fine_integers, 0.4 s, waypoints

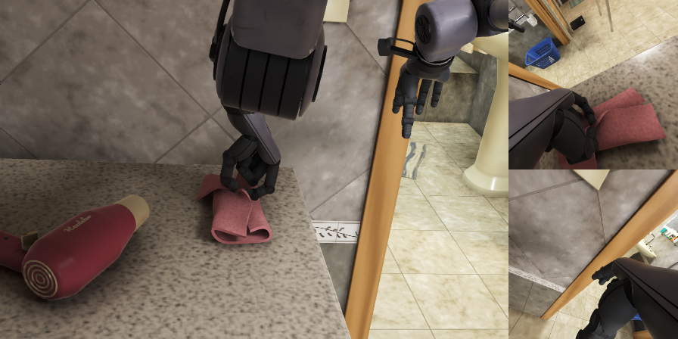R 620 57 106, 0 0 -100, 100 0 0, 96, tips 15 -12 123, 26 105 124, 5 106 125, -16 106 122, -40 102 103. L 401 323 32, -21 42 -88, -41 79 47, 0, tips 15 -46 108, 22 -61 109, 5 -45 63, -12 -43 56, -28 -40 51. Camera -462 206 506, 89 9 -44, 14 -99 8
62034,5713,10635,22212,22214,4,9600,1500,-1203,12307,2592,10541,12444,500,10632,12533,-1610,10617,12175,-3972,10201,10319,40131,32297,3180,6940,-28636,-7087,0,1489,-4615,10832,2217,-6121,10932,500,-4484,6259,-1179,-4305,5574,-2776,-4020,5055

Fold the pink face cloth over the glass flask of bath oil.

62024,5694,10633,22235,22191,2,9600,1499,-1202,12307,2592,10539,12445,500,10631,12533,-1610,10615,12175,-3972,10200,10320,39367,34377,4185,6951,-29963,-3100,0,1679,-5243,10502,2223,-5573,10706,500,-4408,6317,-1171,-4313,5576,-2718,-3874,5168
